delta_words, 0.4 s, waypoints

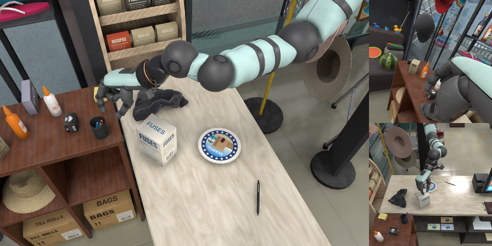R -180 583 492, -32 93 -16, -87 -23 43, 12, tips 15 27 124, 22 65 126, 5 43 74, -11 40 66, -27 38 60. Base. Camera 866, 0 79 61, 100 0 0

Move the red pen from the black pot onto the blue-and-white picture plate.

R down 100t500500500i500499500m500500499r500500500l500500500
